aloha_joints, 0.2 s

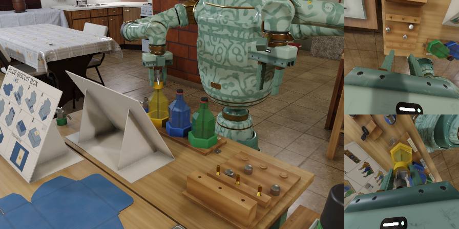R joints 80 30 -77 118 121 -125 -124, 399 -88 192, 1 1 -100, -96 29 -1, 40. L joints 142 81 -123 116 141 -119 74, 391 410 307, 1 -1 -100, 0 -100 1, 39. Torso joints 314. Base. Camera 1096 867 590, -57 -71 -42, -78 63 1
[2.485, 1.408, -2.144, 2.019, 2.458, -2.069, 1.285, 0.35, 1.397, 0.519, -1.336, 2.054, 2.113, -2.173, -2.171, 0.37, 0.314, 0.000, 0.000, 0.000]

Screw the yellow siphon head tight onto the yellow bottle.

[2.483, 1.407, -2.145, 2.018, 2.455, -2.065, 1.283, 0.35, 1.451, 0.525, -1.398, 2.046, 2.098, -2.097, -1.757, 0.28, 0.315, 0.000, 0.000, 0.000]
